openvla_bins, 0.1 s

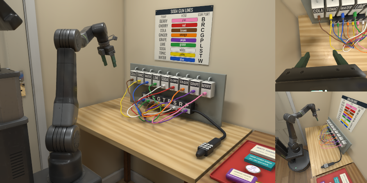R -175 -172 1442, 20 87 45, 73 17 -67, 80. Base. Camera 501, 1 -97 -24

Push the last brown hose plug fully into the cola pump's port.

127 127 128 128 128 128 185 128 128 128
